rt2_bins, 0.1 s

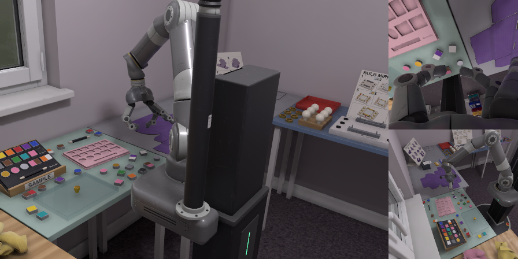R 478 -264 125, -18 3 -98, -47 -88 6, 27, tips 0 -26 158, 30 124 157, 0 24 160, -30 124 157. Base. Camera -504 877 756, 50 -78 -39, -83 -56 7

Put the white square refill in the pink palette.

0 128 128 120 128 128 129 210 128 128 128 128 128 128 128 128 128 128 128 128 128 128 128
